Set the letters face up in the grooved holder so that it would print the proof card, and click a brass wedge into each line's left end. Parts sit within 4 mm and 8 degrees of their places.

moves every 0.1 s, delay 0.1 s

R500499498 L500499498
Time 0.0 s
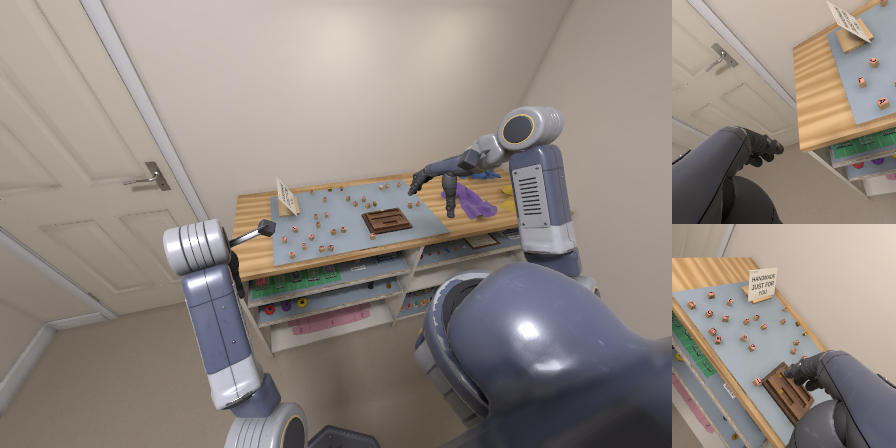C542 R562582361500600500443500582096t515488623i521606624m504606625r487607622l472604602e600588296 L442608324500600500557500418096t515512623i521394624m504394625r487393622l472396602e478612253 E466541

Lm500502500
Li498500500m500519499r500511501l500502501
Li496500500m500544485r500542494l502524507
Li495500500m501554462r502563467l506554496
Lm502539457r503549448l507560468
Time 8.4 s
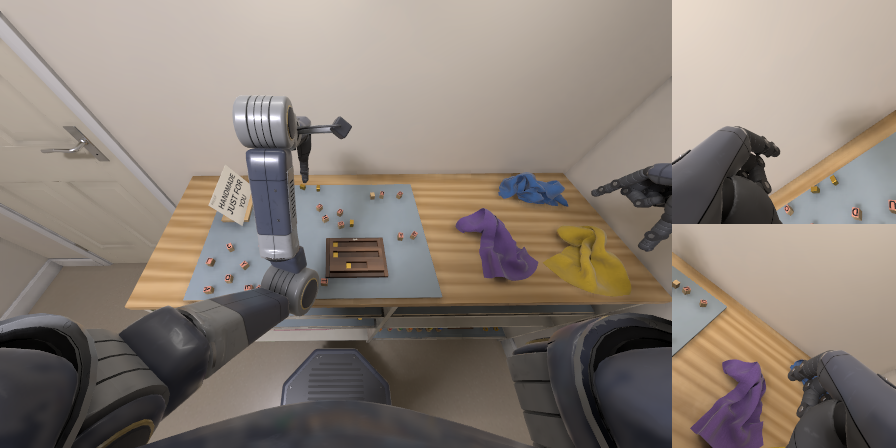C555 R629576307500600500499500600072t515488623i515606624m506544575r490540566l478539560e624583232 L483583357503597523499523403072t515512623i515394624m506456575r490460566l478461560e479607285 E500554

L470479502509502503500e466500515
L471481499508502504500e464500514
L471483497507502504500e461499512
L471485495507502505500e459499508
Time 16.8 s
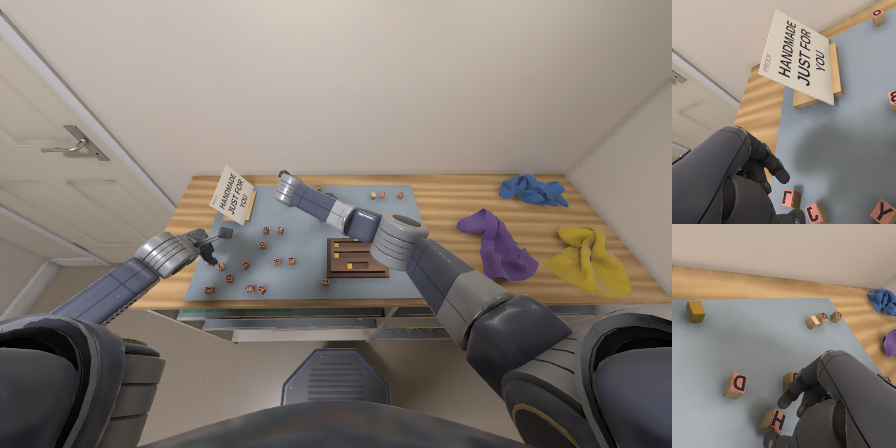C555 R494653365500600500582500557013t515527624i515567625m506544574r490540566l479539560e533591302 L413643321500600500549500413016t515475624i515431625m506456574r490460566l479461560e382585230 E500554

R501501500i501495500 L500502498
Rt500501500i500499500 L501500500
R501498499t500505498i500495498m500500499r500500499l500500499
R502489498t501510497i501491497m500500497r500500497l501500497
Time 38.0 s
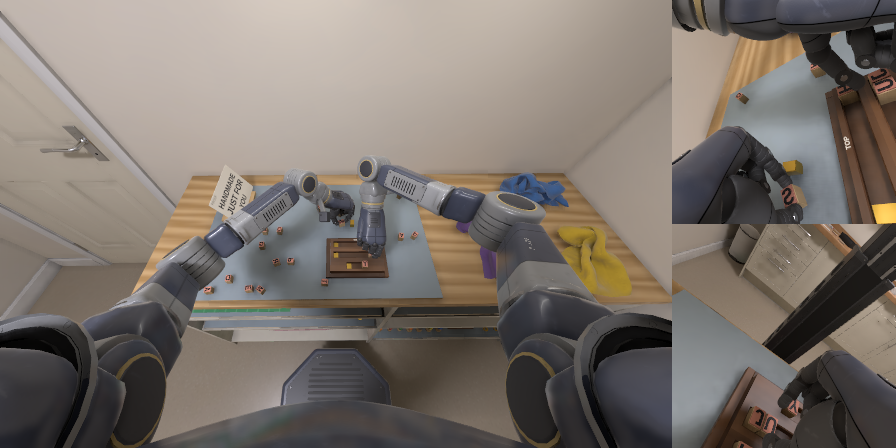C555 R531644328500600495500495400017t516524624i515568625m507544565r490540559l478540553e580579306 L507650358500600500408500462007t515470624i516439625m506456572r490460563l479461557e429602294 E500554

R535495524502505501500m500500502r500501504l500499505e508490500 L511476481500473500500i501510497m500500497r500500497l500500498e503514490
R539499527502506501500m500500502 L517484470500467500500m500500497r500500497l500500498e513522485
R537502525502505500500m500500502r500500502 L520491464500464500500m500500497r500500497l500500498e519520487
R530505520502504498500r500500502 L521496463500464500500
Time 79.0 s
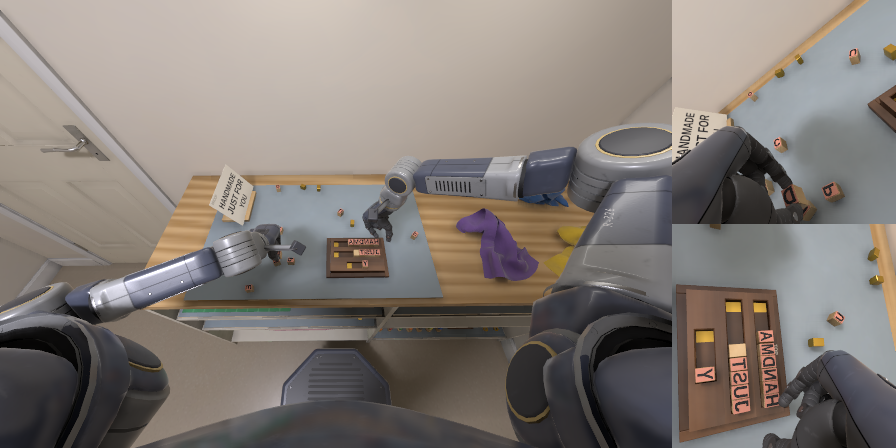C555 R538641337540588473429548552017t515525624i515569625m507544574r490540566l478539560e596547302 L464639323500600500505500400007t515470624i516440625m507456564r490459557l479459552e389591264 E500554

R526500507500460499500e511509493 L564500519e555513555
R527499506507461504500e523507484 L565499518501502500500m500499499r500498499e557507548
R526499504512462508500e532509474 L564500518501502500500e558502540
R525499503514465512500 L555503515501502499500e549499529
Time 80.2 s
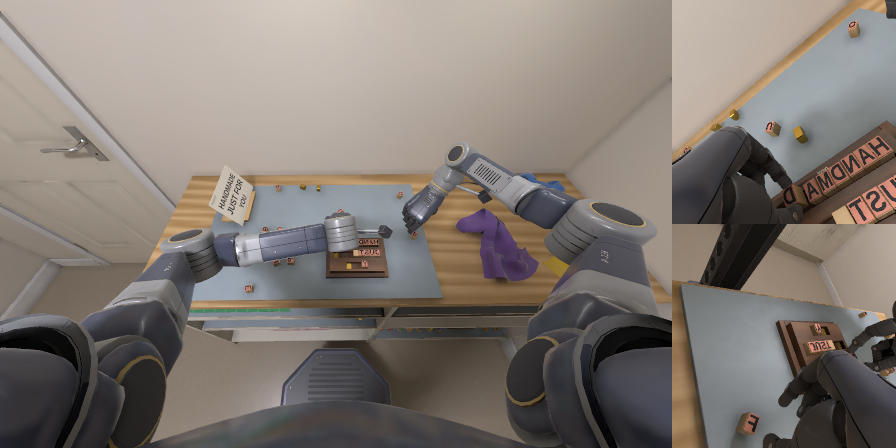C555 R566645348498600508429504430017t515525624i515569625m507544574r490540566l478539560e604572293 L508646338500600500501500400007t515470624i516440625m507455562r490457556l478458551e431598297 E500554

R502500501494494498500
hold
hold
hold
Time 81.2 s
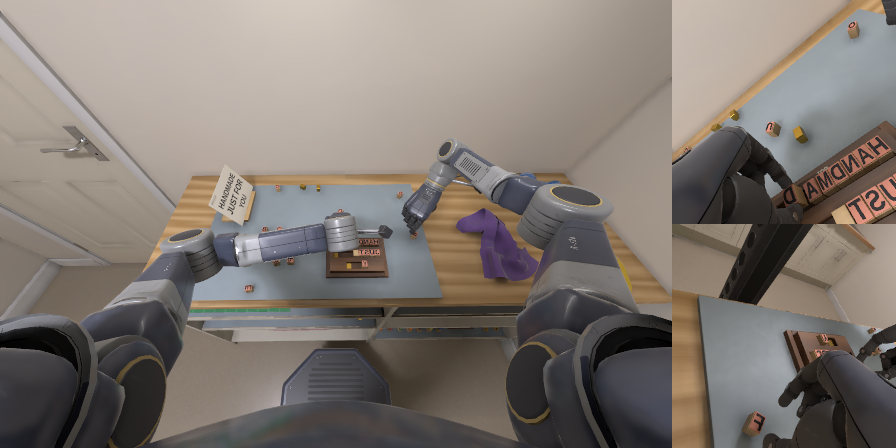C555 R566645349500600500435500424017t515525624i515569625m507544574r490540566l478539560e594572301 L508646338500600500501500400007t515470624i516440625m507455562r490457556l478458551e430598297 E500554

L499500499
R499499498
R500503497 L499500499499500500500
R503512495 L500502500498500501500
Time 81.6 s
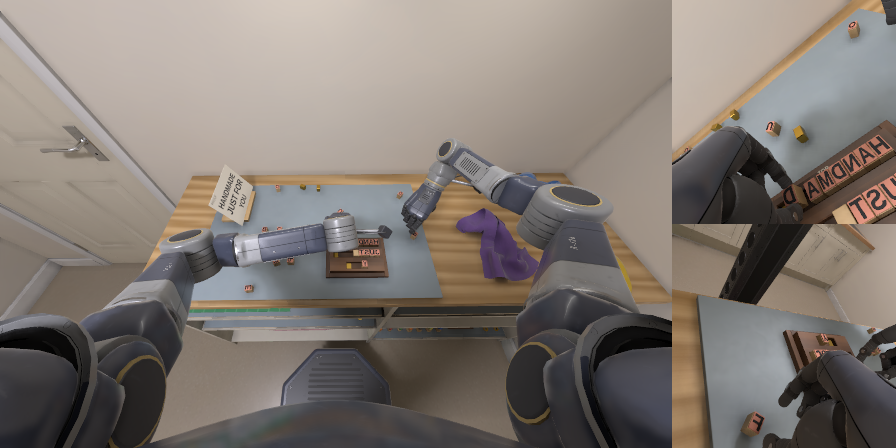C555 R566645349500600500435500424017t515525624i515569625m507544574r490540566l478539560e594572301 L508646337500600500501500400007t515470624i516440625m507455562r490457556l478458551e430598297 E500554

R505517494 L501503500498499501500
R503516496 L501504499
R500511498t500505500i500495500 L501506499
R499505499 L501506499
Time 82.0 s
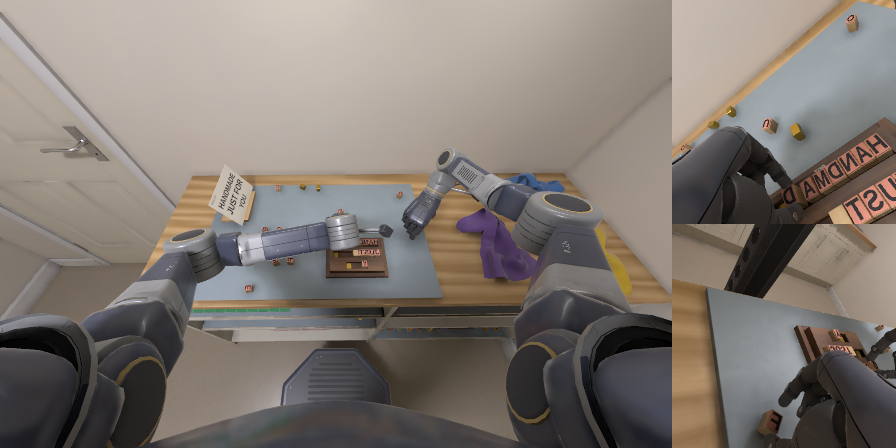C555 R568652348500600500435500424017t515525624i515569625m507544574r490540566l478539560e594575300 L508647338499600498502498400007t515470624i516440625m507455562r490457556l478458551e431599297 E500554

R499501499t500505500i500495500 L501504499
Rt500504500i500495500 L501503499
R499500498t500504500i500495500 Lt501493498i501506498
Rt500500499i500499500 L500501499t500499500i500501500
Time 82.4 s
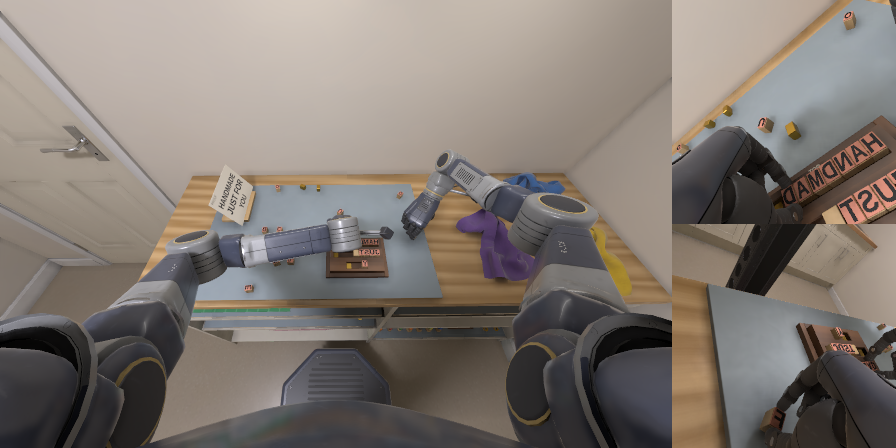C555 R568653348500600500435500424008t515530625i515563626m507544574r490540566l478539560e593576301 L509650338499600498502498400007t515470624i516440625m507455562r490457556l478458551e432599297 E500554

R499496499t501505499i501496499m500500499l501500499 Lt500501500i500499500
R499486499t501509497i501492497m500500497r500500498l501501498 Lt500502500i500498500
R499478498503504501500t501512497i502489496r500500497l501500497e517487492 L499498499t500503500i500496500
R498477496510512503500m500500497r500500497l501500497e537486476 L499493499
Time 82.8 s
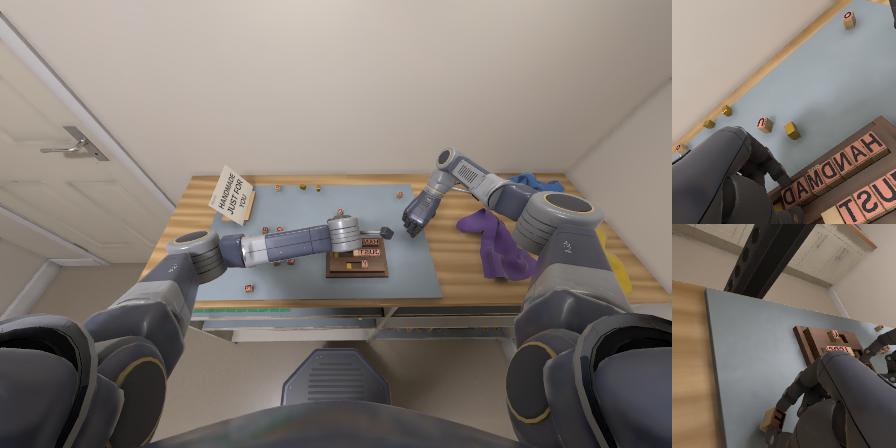C555 R567650348500600501434500425007t515531624i515562625m507544572r490540564l479539558e594575300 L509650338499600498502498400010t515472624i516438625m507455562r490457556l478458551e433599297 E500554

R496478494515519504500m500500497r500500497l501500497 L499488498t500504500i499495500m500500502r500501501l500501501
R489482492517524502500m500500497r500500497 L497485497t500502500m500501506r500501502
R481485490516527500500t501512497i501490497m500500497r500500497l500500498 L495484497i500497500m500502507r500502506l501502505
R473488490509530496500e519488477 L485486492500494502500m499500505r500501504l501501504e495495502
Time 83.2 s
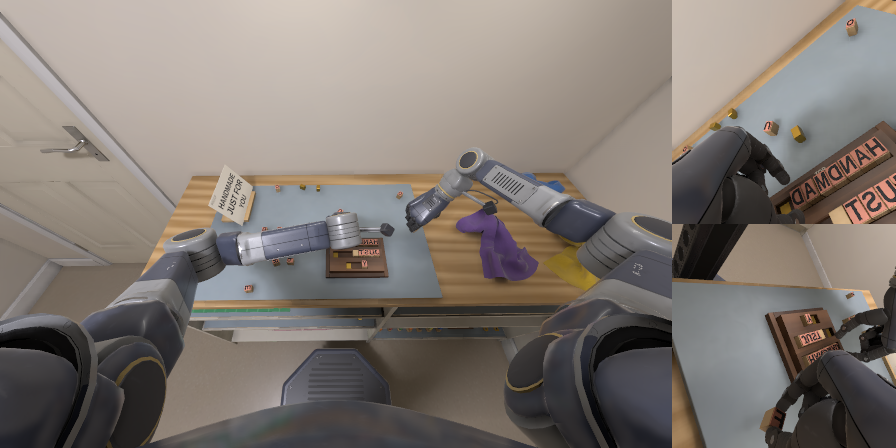C555 R565642347499598520417511445007t515531624i516561625m507544569r490540561l479539555e612571285 L509646337499600498502498400016t515475624i515433625m507456565r490458557l478459552e431598298 E500554

R468492491498533490500m500500497r500501497l500500498e502475505 L470491485500483504500m499500502r500501506l501502503e496500499
R466496492489534489500e487473525 L458496480499473506500m500500502r500501505l501501503e497507494
R465498493484535492500t501511497m500500497l500501498e479478531 L450498476498466508500m500500502e499512490
R469499492486533495500e480484526 L452499476497466508500m500500502l500500502e496502497
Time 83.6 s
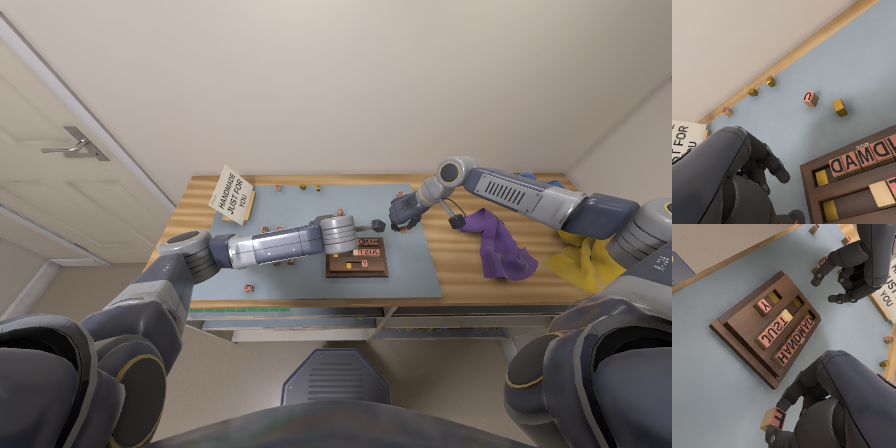C555 R552639343524596511403525495006t515532624i515562625m507544566r490541558l479539553e615562285 L494641331493600496532498405016t515475624i515431625m506457570r490460564l479462557e429599297 E500554

R475499492493529498500m500501498r500501499l500501499e487488515 L461500478497471506500m500500502r500500501e490470518
R479499492498526499500e492488509 L465500482497475505500m500500502l500500501e488448528
R479499492500526500500e492487509 L463499483496474506500m500500502l500499501e488449523
R475499491501528502500r500501499l500501499e491486509 L459499481495472505500e487459513
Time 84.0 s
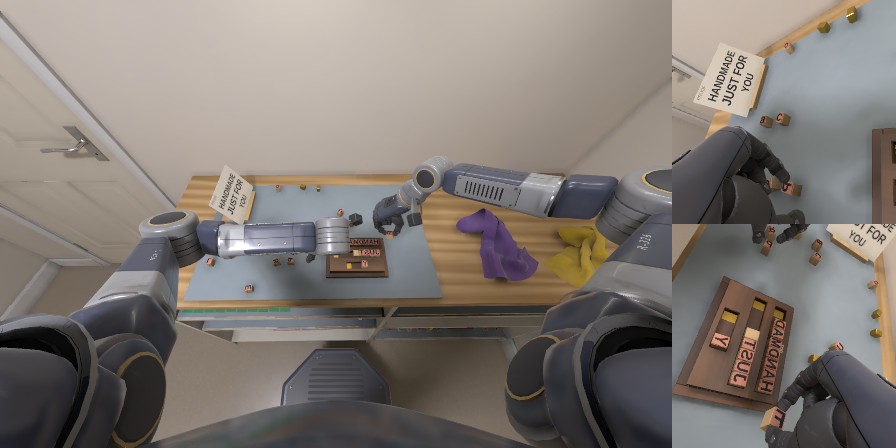C555 R541639339528596490411529534007t515532624i515562625m507545563r490542557l478541552e608555292 L477642321488599488569499427016t515475624i515431625m506457573r490460566l479462559e425589301 E500554

R473499490501531503500 L456499479494469505500m500499501e481469504
R473499489503532504500e492498508 L454500478493468504500e476476497
R473500488504532504500e498523503 L454501478493469503500e472478492
R472500488506533505500e499546501 L455501478494469502500e470474489
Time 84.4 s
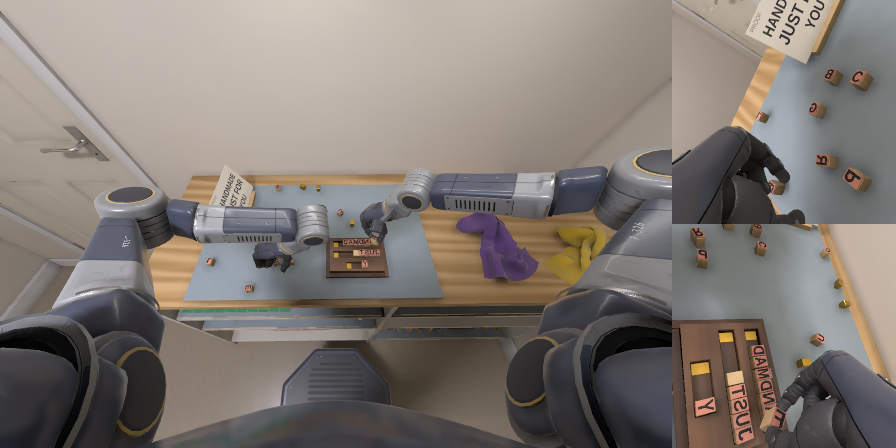C555 R530639334517597483434524571007t515532624i515562625m507545563r490542556l478541551e605550296 L458641312491596474594499466017t515475624i515431625m506456574r490460566l479461559e417575303 E500554

R471501489509535505500e492563500 L458503480494471502500e473472489
R471502489512536504500e479560505 L464505483494474501500e478474490
R475505490512534503500e469545511 L474508487495480500500e486482491
R480509492511527502500e466532512 L483510492497487500500e491495494
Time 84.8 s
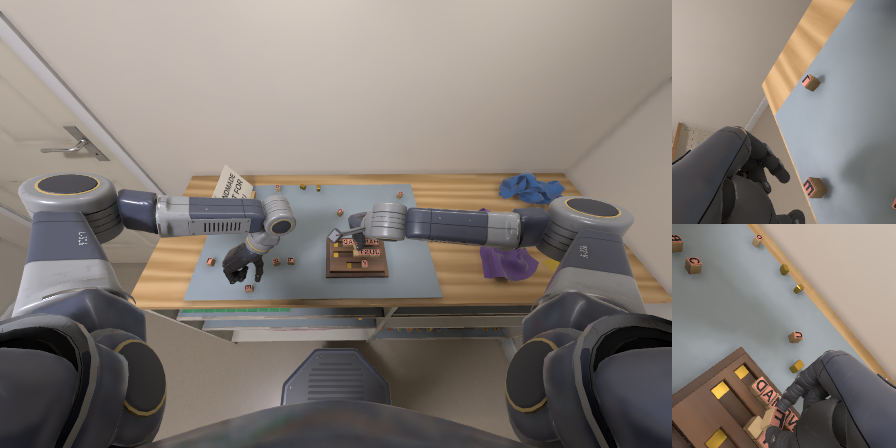C555 R516640330502600492478509597007t515532624i515562625m507545563r490542556l478541551e601573297 L441643303502593464600500506017t515475624i515431625m506456574r490460566l479461559e405563298 E500554

R489514495507516501500 L492506496499494500500
R497516498503507500500 L499501498500498500500
R501510499 L502499499
hold
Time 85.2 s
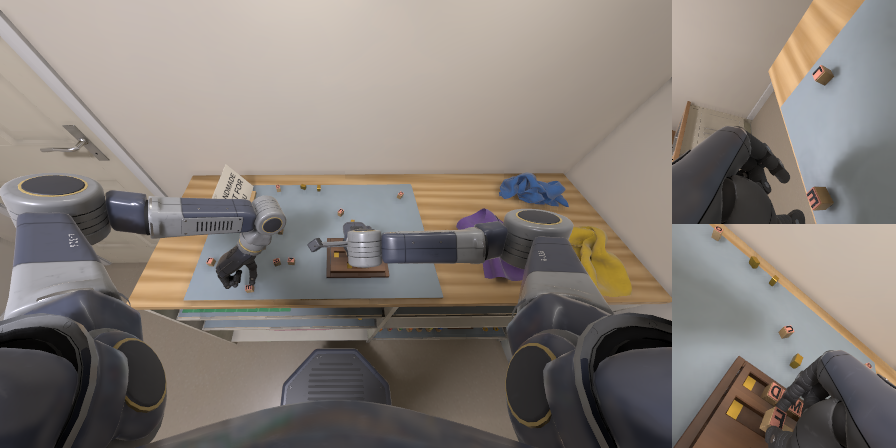C555 R512646328500600500499500600007t515532624i515562625m507545563r490542556l478541551e591584299 L439645302506593463599500515017t515475624i515431625m506456574r490460566l479461559e402562296 E500554

hold
R500499499 L500500499
hold
hold
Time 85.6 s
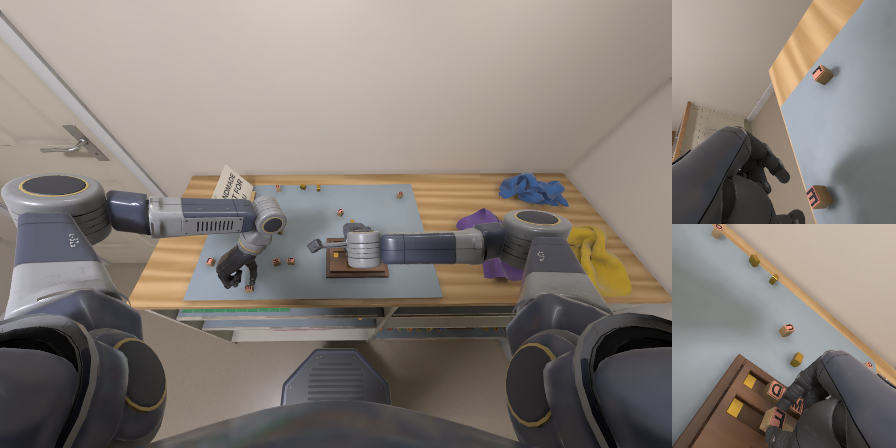C555 R512646328500600500499500600007t515532624i515562625m507545563r490542556l478541551e591584299 L439645302506593463599500515017t515475624i515431625m506456574r490460566l479461559e402562296 E500554

R501499499
R502500499 L501500499
hold
L501499499
R500499499
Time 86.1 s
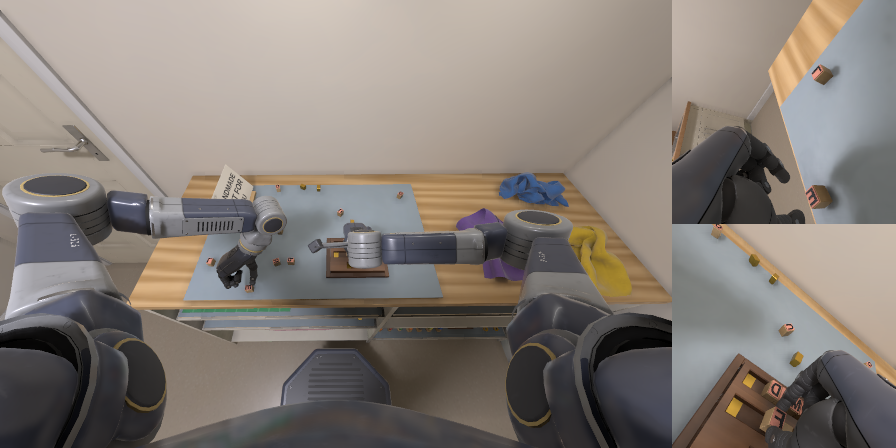C555 R512646328500600500499500600007t515532624i515562625m507545563r490542556l478541551e591584299 L439645302506593463599500515017t515475624i515431625m506456574r490460566l479461559e402562296 E500554

hold
R501500498501500500500
R503502498502500499500
R503504498502500499500
R502505499
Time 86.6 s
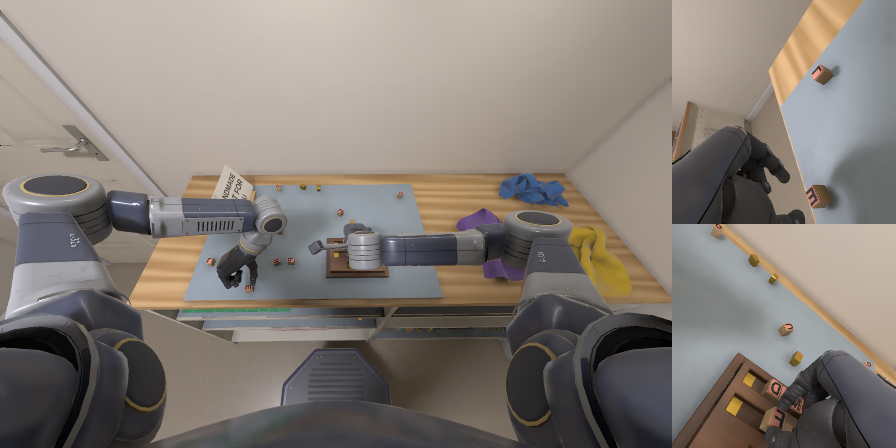C555 R513646328501600501499499600007t515532624i515562625m507545563r490542556l478541551e591585299 L439645302506593463599500515017t515475624i515431625m506456574r490460566l479461559e402562296 E500554

R502505499
R502505499
R502504499 L500506499
R502503499r499501500 L501516498
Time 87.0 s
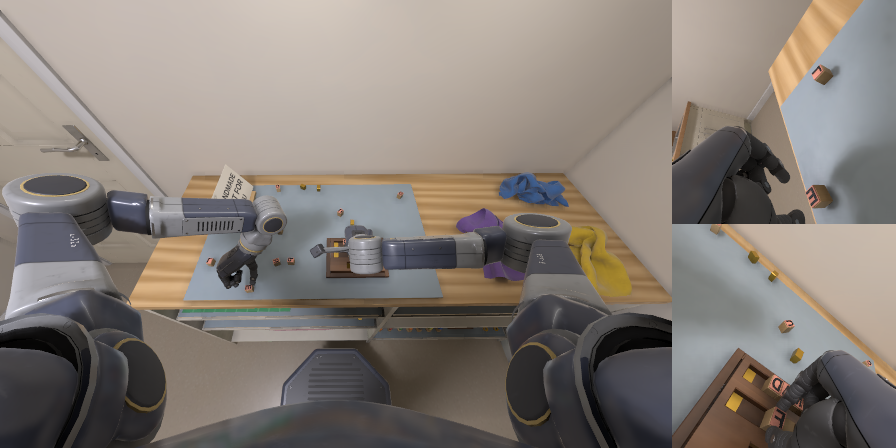C555 R514649328501600502499498600007t515532624i515562625m507545563r490542556l478541551e592586298 L439645302506593463599500515017t515475624i515431625m506456574r490460566l479461559e402562296 E500554

Rt501505499i501495499 L501518498
R500501499t500499500i500501500r500499500 L500514499t501499500i500501500
Rt500498500i500502500r501499500 L500509499500500500500t501495500i500505500
Rt500497500i500503500 L500505499t500495500
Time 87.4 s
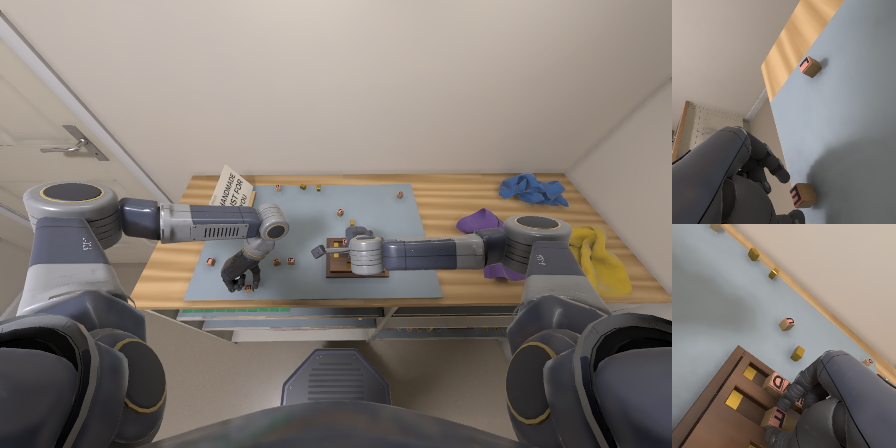C555 R514650328501600502499498600008t515531624i515563625m507545563r490543556l478541551e592586297 L439652302506593463599500515016t515475624i515431625m506456574r490460566l479461559e403567297 E500554

R500496499e499495503 Lt500495500i500505500
R501491499t500499500i500500499 L501500499t500496500i500505500
R502486500t500496500i500503500m500499504r500499502l500500502 L501500499t500496500i500505500
R503482502m500499507r499499506l500499503 Lt500498499i500502499
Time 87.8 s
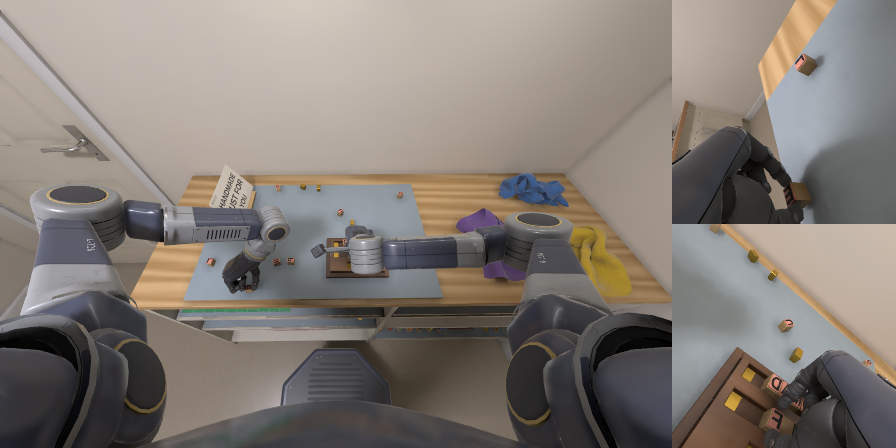C555 R514648328501600502499498600012t515528624i515565625m507545563r491542556l478541551e592585298 L439654302506593463599500515008t515470625i515437626m506456574r490460566l479461559e404568297 E500554

R510483512500503500500m500498507r499499505l501498506 L500493499t500494498i501506498m500500499r500500499l500500499
R522489526500508500500m499500503l500499504e511489497 L500483499t501490497i502510497m500500497r500500497l500500497e498488501
R532494538500512500500m499500502r500500502l500500502e513490495 L506473503500507500500t501488497i502511497l501500497e505478508
R537497545500515501500i499501500m500500502r500500502l500500502e512493494 L517466508500519500500m500500497r500500497e520466518
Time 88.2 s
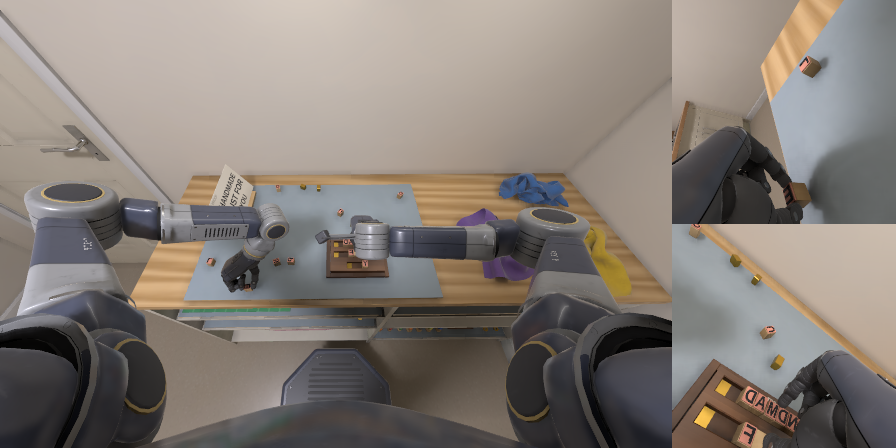C555 R517642332501600502502498600016t515525624i515568625m507543570r490541561l478540555e595581298 L439652302506593463599500515007t515469624i515438625m506456573r490460565l479461559e403565297 E500554

R540499549500516501500m500500502r500500502e508495496 L533471515500530500500m500500497r500500497l501499498e537471526
R541500550500517501500m500500502r500500502e503497499 L550484523500537500500i501511497m500500497l500500498e553486529
R541500549500517500500m500500502r500500502l501500501e498497503 L559494529500540500500m500500497r500500497l500500498e561496528
R540499549500517500500r500500502l501500501e494496506 L560498530500540500500m500500497l500500498e560498520
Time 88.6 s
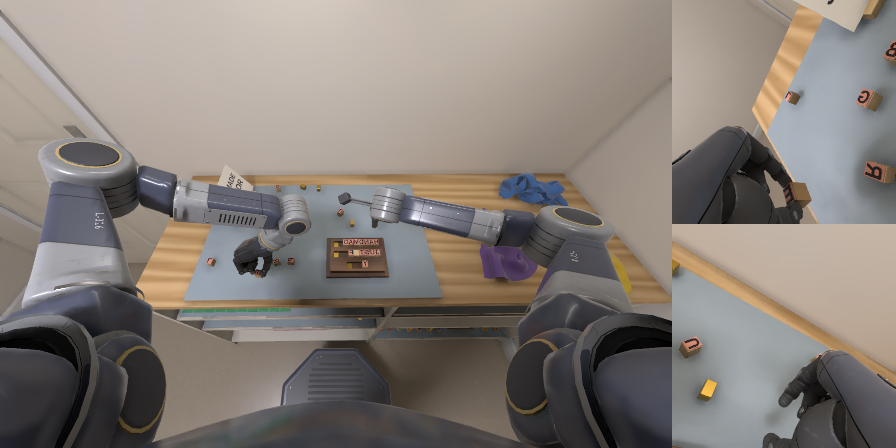C555 R536641356500600501529499596016t515525624i515569625m506543572r490541564l478540558e599579296 L452639309490593464596500473006t515468624i516438626m507456569r491460561l479460555e418554307 E500554

R539499549500517500500e490496509 L560500529500540500500i502511496m500500497r500499497l500499498e556497513
R539499548500516500500l500500501e485496512 L559500528501540500500e550495508
R535500543500515500500e482496513 L558500528501540499500m500500497l500499498e542495504
R530502537501513500500 L558500529500541499500r499499499e532501501
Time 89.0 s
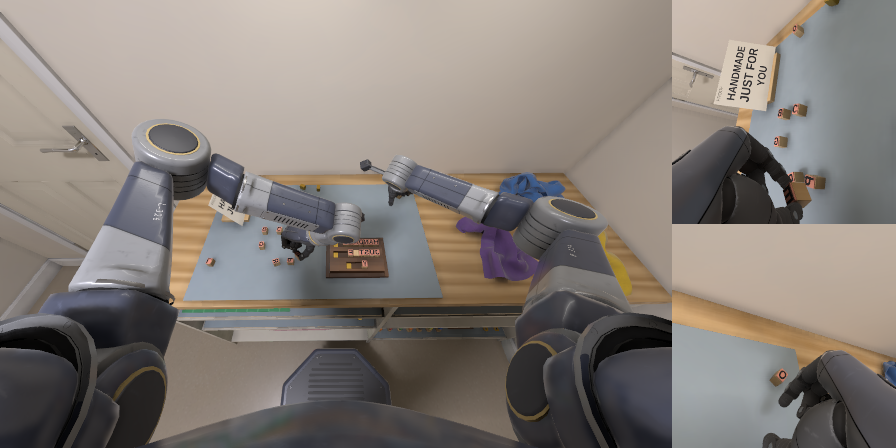C555 R554642378500600500552500585016t515525624i515569625m506543574r490541566l479540559e595577299 L478639323470592476563500422006t515469624i516439625m507456565r491459558l479459553e443553314 E500554

R522506528501510500500 L552504526500538499500e524504500
R513509517501507499500e481505509 L543508522501532499500e519502499
R505508507501504499500 L528514514501522499500m500499499r500499499l500499500
R501503501 L511518506501511499500
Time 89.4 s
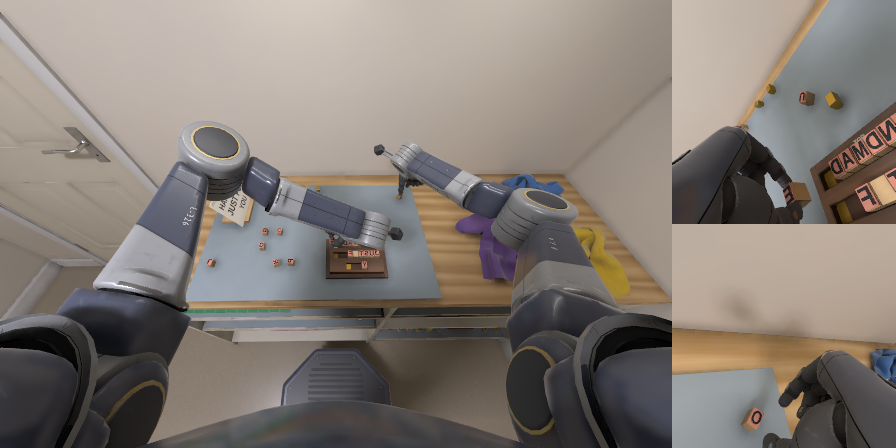C555 R564645392500600500565500576016t515525624i515569625m506543574r490541566l478540559e586577304 L502641335462592495511500401006t515469624i516439625m507456563r490458557l478459551e456553313 E500554

L500514502
R498499499500500500500
L498501499500500499500
hold
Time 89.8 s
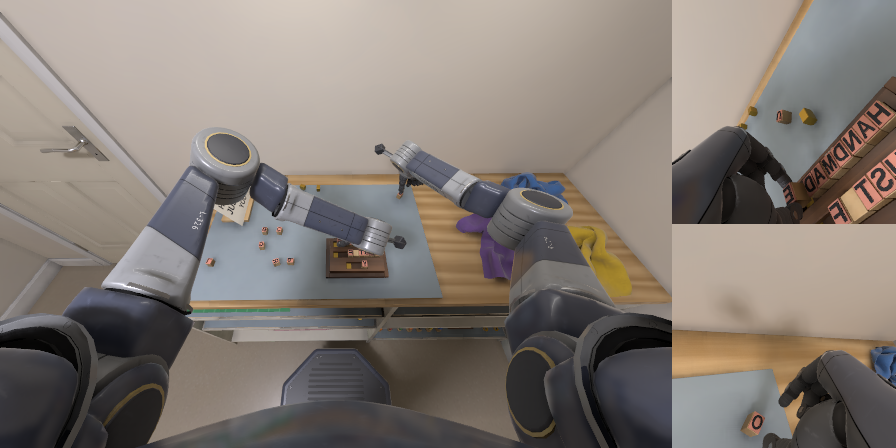C555 R565645392500600500566500575016t515525624i515569625m506543574r490541566l478540559e586577304 L505646337462593500501500400007t515469624i516439625m507455562r490458556l478458551e458556313 E500554

hold
R500499498
hold
L498499499
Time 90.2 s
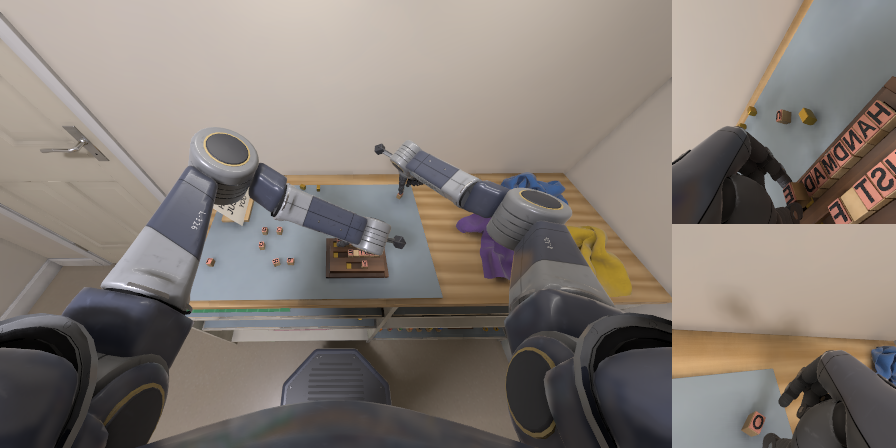C555 R565645392500600500566500575016t515525624i515569625m506543574r490541566l478540559e586577304 L505646337463593500501500400007t515469624i516439625m507455562r490458556l478458551e457556313 E500554

hold
hold
R499499499
L500501499501499501500
L500503499502498501500
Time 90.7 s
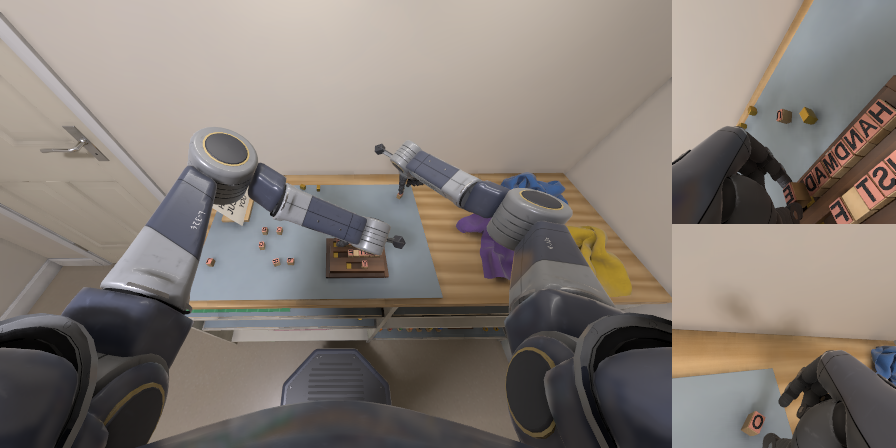C555 R565645392500600500566500575016t515525624i515569625m506543574r490541566l478540559e586577304 L504646337463593500501500400007t515469624i516439625m507455562r490458556l478458551e457556314 E500554

L500504499
R499501499 L500505499
R496509501500501500500 L500506499
R493517503500502499500 L501505499
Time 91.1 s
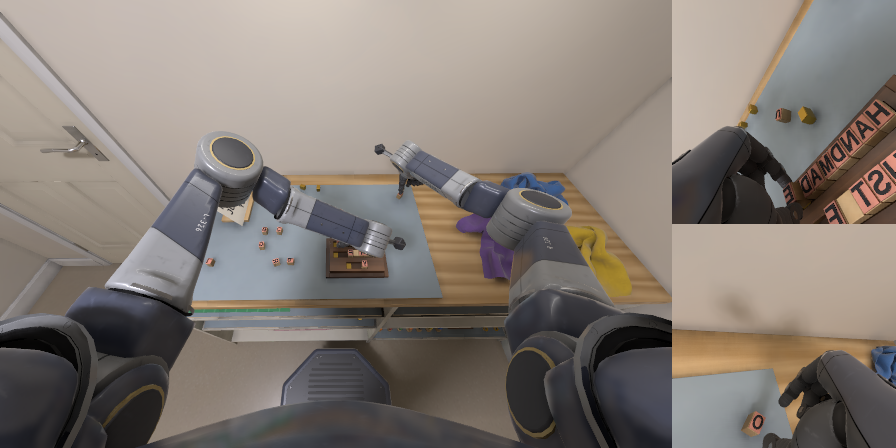C555 R565645392500600500566500575016t515525624i515569625m506543574r490541566l478540559e585577304 L505648337462592500503502400007t515469624i516439625m507455562r490458556l478458551e459558313 E500554

R494517502 L501503499
R498512500t500504500i500496500 L501502499t501491498i501508498
R500506499t500505500i500495500 L500501499t500497499i500503499
R500502498t500505500i500495500 Lt500501500i500499500
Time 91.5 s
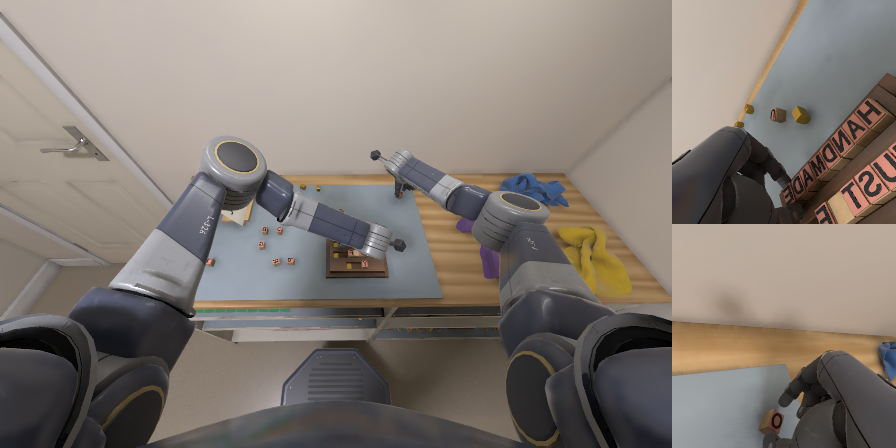C555 R563653394501600500568500574015t515526624i515569625m506543574r490541566l478540559e580581305 L506650337462592500503502400007t515469624i516439625m507455562r490458556l478458551e460559313 E500554

R499501499t500504500i501495500 Lt501502500i500498500
Rt500504500i501495500 Lt501504500i500497500
Rt500499500i501494500 L499495499e502496500
R499497498t500503499i500496499 L498489499t501504500i500497500e498490501
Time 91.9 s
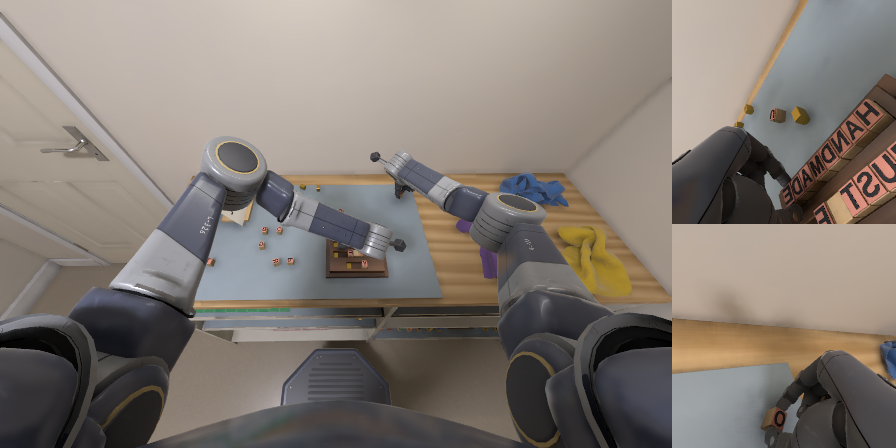C555 R563654394501600500568500574008t515530625i516563626m506543574r490541566l478540559e579581306 L505650337462592500503502400010t514470624i515436625m507455562r490458556l478458551e460560313 E500554

R499489498t501508497i501493497m500500498r500500498l501500498e502495501 L496483498t500503500i500497500m500501505r500501502l501502502
R499479497t501514496i501491496m500500497r500500497e505488501 L492480497498501500500m500502507r500502506l500501503
R494469492500496500500t501512497m500500497l501500497e514485498 L482484496488504498500m500501508r500500505l500502505
R486467483500491500500i502490497m500500497r500500497e522488494 L469493494477508496500i500499500m500502504r500500503
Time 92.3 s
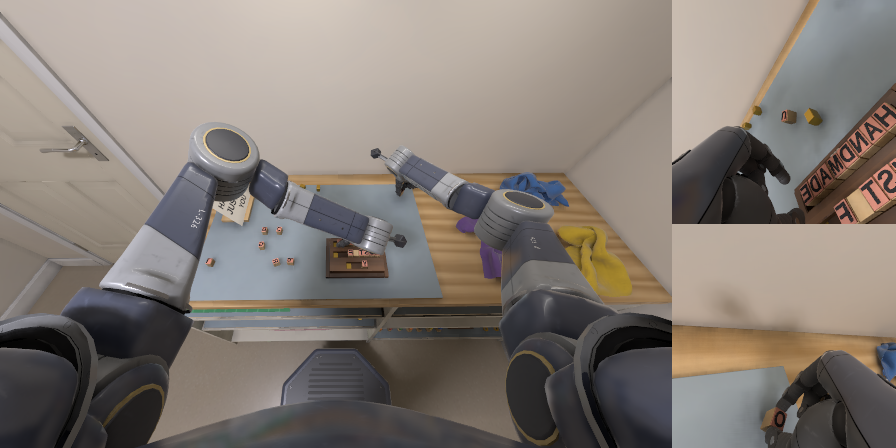C555 R563649393500600500568500574006t515531624i516562625m507543572r490541564l479540558e581579305 L504643337462592500502500400015t515475624i515432625m507456567r490459559l478459553e457553313 E500554

R473475469500488500500m500500497r500500497l500500498e524493490 L460496493470514497500m500501503r500500502
R462487456500486500500m500500497l500500498e521500488 L454499492468521497500m499500502r500500502l501500502
R459495451500485500500m500500497r500500497l500500498e516503489 L451500489475528496500m499500502r500500502
R458499450499485500500e510504492 L449499486486533493500m500499502r500500502l500500502
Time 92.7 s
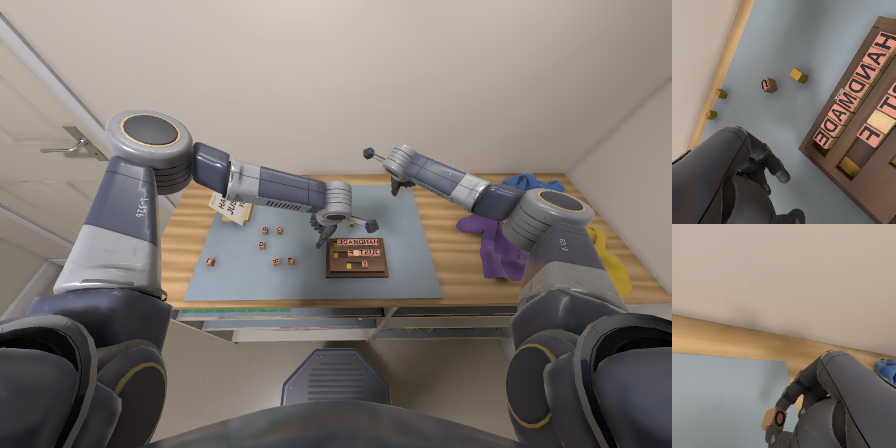C555 R552639381500600501554499584006t515532624i516562625m507543568r490540561l479540555e592575301 L488642333462587469481460410016t515475624i515431625m507458572r490459563l478461557e433549312 E500554

R460500451499485500500m500500497r500501497l500501498e505505495 L450499485498535486500r500500502l500500502
R462500454499486500500e501504498 L452500484506534480500
R465500460499488501500e498503500 L461501486508527479500r500501501e431513440
R470500465500489501500m500501498r500501498l500501498e496503501 L472502491507519481500
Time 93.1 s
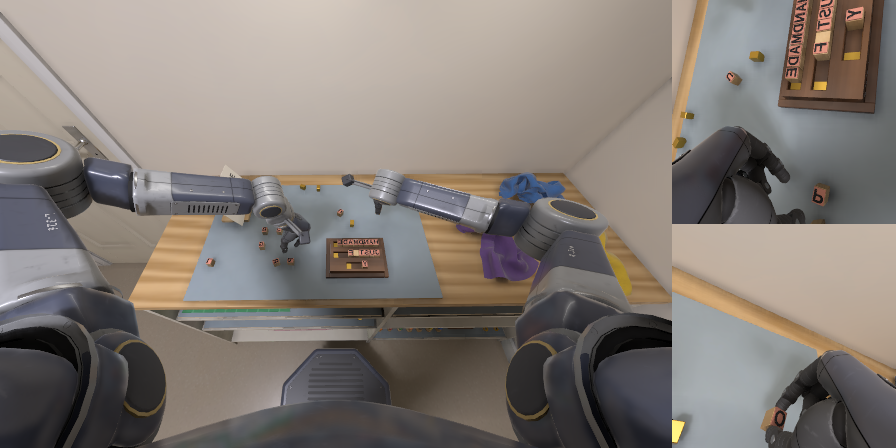C555 R535639360501600500534500594006t515532624i516562625m507544565r490541558l478541553e596577298 L466642327467593482432463436016t515475624i515431625m507457574r490459565l478461559e400548295 E500554

R474501468500490500500e496503502 L478503494506515483500
R472501466499489500500e492504504 L482505495505513484500
R466501458499487500500e487506506 L486507497504510486500
R464502456500487500500e485507507 L491506498503507490500
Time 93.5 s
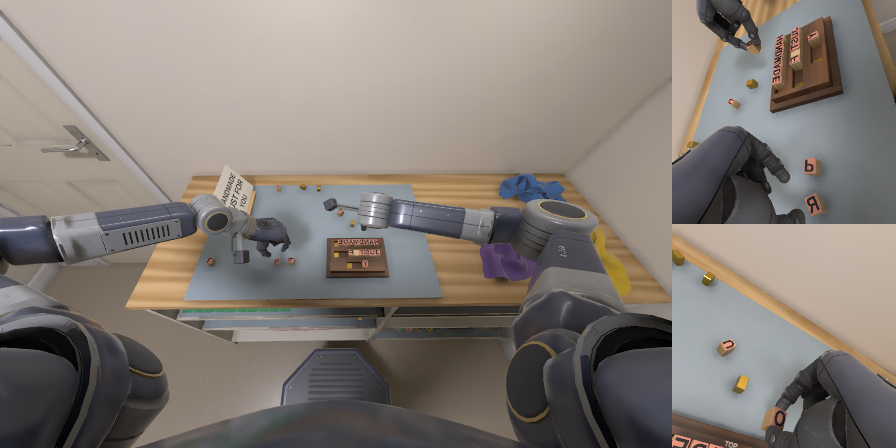C555 R522639345500600500518500598006t515532624i516562625m507544563r490542556l478542551e594579300 L457644325491600497412491453016t515475624i515431625m507457574r490460566l478461560e383558272 E500554

R468507461500488500500e483508507
R479513473500491500500e487508504
R492517488e494508500
R499514497499499501500
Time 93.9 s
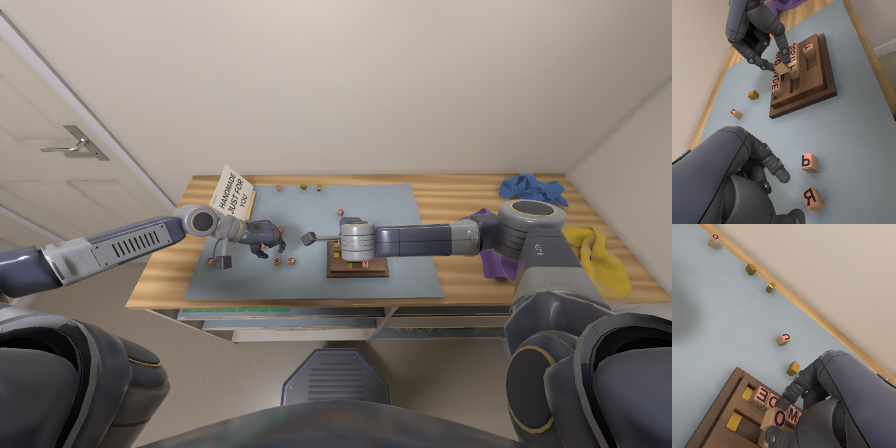C555 R510641330501600501501499600006t515532624i516562625m507544563r490542556l478542551e588582303 L455645325500600500409500459016t515475624i515431625m507457574r490460566l478461560e381565265 E500554

R501506499t502510497r499501500 L501500499
hold
hold
hold
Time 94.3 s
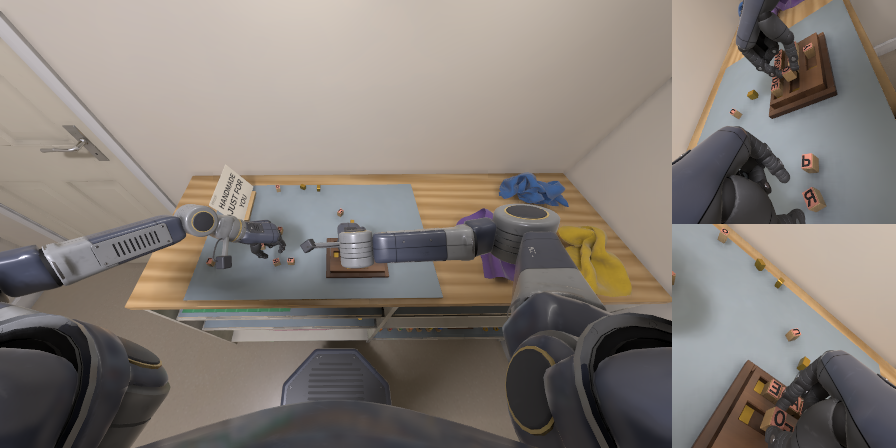C555 R508646328500600500499500600006t516532624i516562625m507544563r490543556l478542551e587584302 L455645325500600500409500459016t515475624i515431625m507457574r490460566l478461560e380565265 E500554

hold
hold
R502500500 L502499499
L503499499
hold
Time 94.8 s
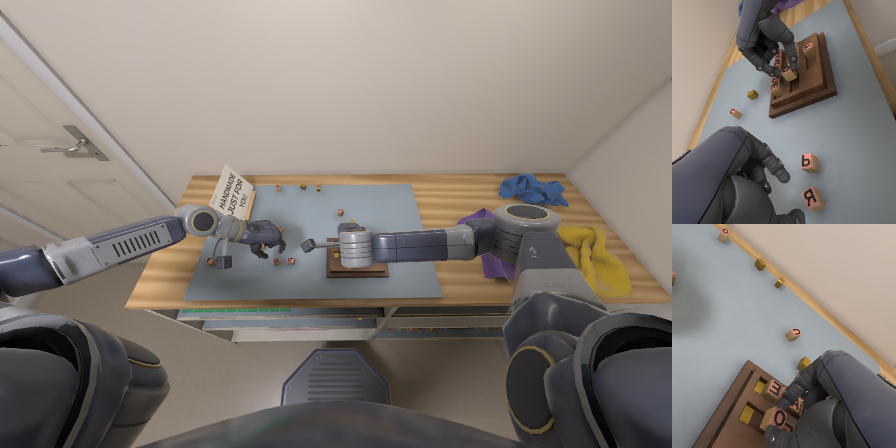C555 R509646328500600500499500600006t516532624i516562625m507544563r490543556l478542551e587584302 L455645325500600500409500459016t515475624i515431625m507457574r490460566l478461560e380565265 E500554

hold
hold
R502501498501500498500
R503503498502501497500
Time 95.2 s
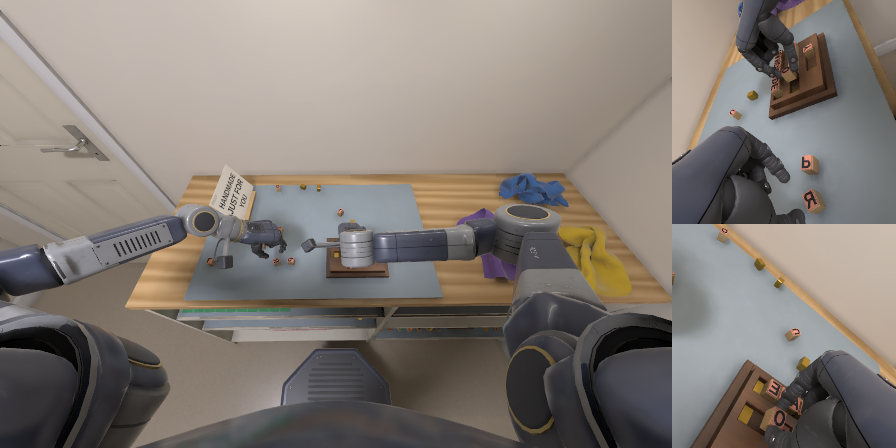C555 R509646328500600500499500600006t516532624i516562625m507544563r490543556l478542551e587584302 L456645325500600500409500459016t515475624i515431625m507457574r490460566l478461560e381565265 E500554

R502505498
R501506499 L500501498
R502505499 L502510495500501500500
R503504499 L503519493
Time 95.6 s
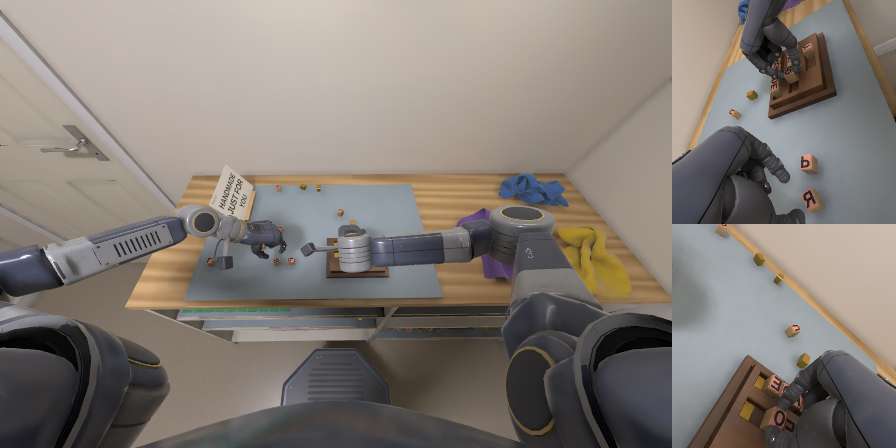C555 R509648328503600501500499600006t516532624i516562625m507544563r490543556l478542551e586585302 L456645325500600500409500459016t515475624i515431625m507457574r490460566l478461560e381565265 E500554

R503503499 L503518495
R502502499t501508498i500492498 L501512497t500496500i500504500
R501501499t500503499i500497499 L501507499i500505500
R501501499t500499500i500501500 Lt500496500i500505500
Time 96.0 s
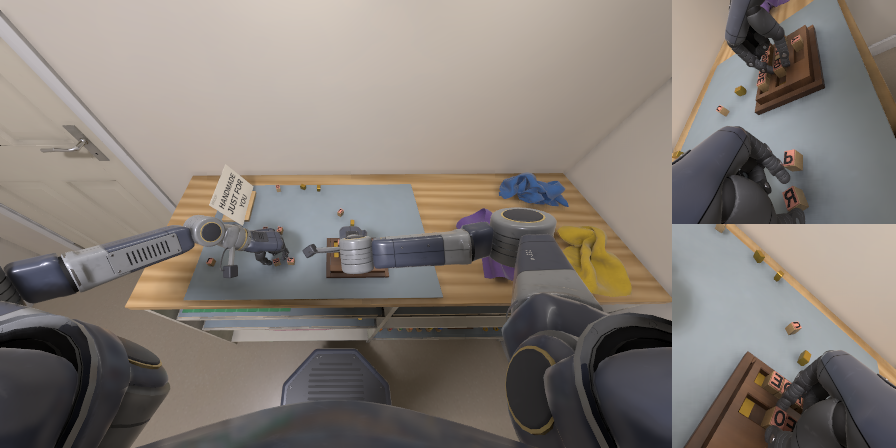C555 R510650328503600501500499600007t516532624i515562625m507544563r490543556l478542551e587585301 L456653323500600500409500459013t515473624i515433626m507457574r490460566l478461560e381570265 E500554

Rt500498500i501502500 L500501499t500496500i500505500
R501499499t500497500i500502500 Lt500496500i500505500
R500494499i500502500 L501500499t500496500i500506500
R500488499t500496500i500504500 L501498499t500498499i500504499
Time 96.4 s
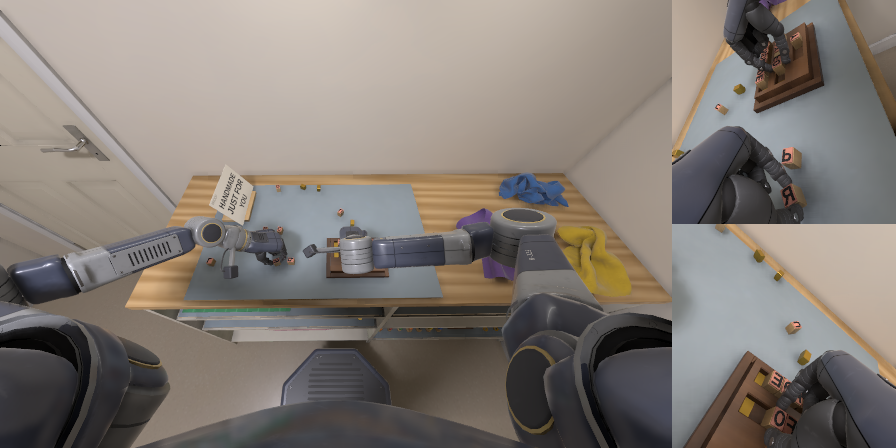C555 R510650328503600501500499600011t516529624i516565625m507544563r490543556l478542551e587585301 L456654323500600500409500459008t515470625i515438626m507457574r490460566l478461560e381571265 E500554

R500483501i500503500m500499504r500500503l500499503e500490504 L501490499t500493498i501507497m500500498r500500498l501500498e499492502
R499480507500499500500m500500506r500499504e501486506 L502481499500499500500t501488496i502511496m500500497r500500497e498485502
R495483523500492500500i499501500m500500506r500498507l501498506e502484506 L507472500500491500500m500500497r500500497l501500497e498472506
R492488539500486500500t499499500m500500506l501500503e503482505 L513468500500482500500t501488497m500500497r500500497e499462513
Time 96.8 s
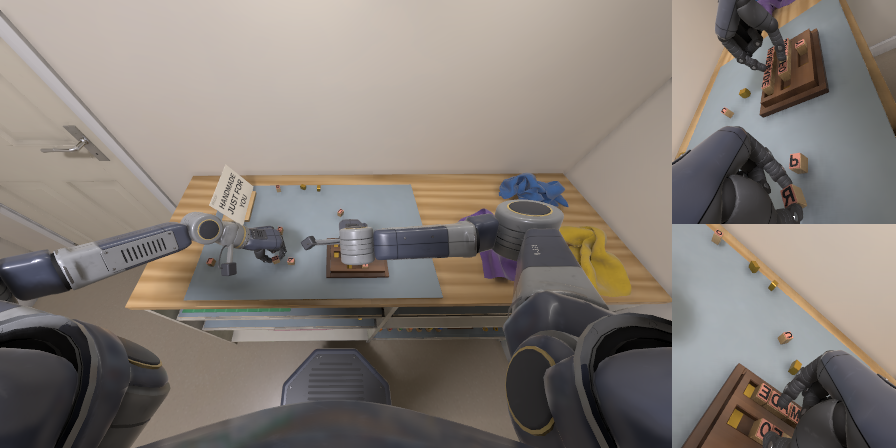C555 R509642331503600501498499600015t516526624i516568625m507544568r490542559l478540554e587582302 L457648323500600500410500457006t515469624i516439625m507456572r490460564l479460558e381568265 E500554

R493492541499485501500m500500502r500501503l500500503e502484504 L521477501500481500500m500500497r500500497l500500498e505475516
R493495536499487501500m499500502r500500502l500500502e500488504 L527489501500483500500m500500497r500500497l500500498e507506514
R494496533500488501500m499500502r500500502e498490504 L529494501500483500500e507534509
R493496532500487501500e496491505 L528494502500481500500m500500497r500499497l500499498e511549506
